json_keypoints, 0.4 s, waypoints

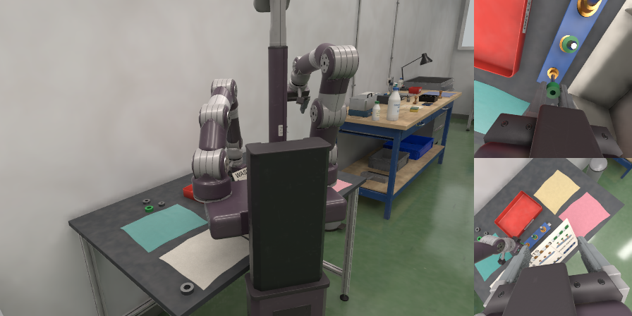R 350 -190 468, 54 0 -84, 0 -100 -1, 94. L 401 47 113, 0 0 -100, -65 -76 0, 26. Base. Camera -941 287 761, 92 -17 -34, -20 -98 -4
{"right": {"points": [285.3, -190.5, 569.0, 349.9, -132.9, 468.2, 349.7, -246.9, 467.5]}, "left": {"points": [400.6, 46.5, 232.9, 386.0, 29.0, 112.9, 415.9, 64.0, 113.0]}, "base": [0.0, 0.0, 0.000]}

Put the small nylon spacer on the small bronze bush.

{"right": {"points": [285.2, -190.4, 569.0, 349.8, -133.1, 468.1, 349.7, -247.1, 467.6]}, "left": {"points": [400.2, 47.3, 227.4, 387.2, 31.5, 107.3, 413.8, 63.2, 107.4]}}
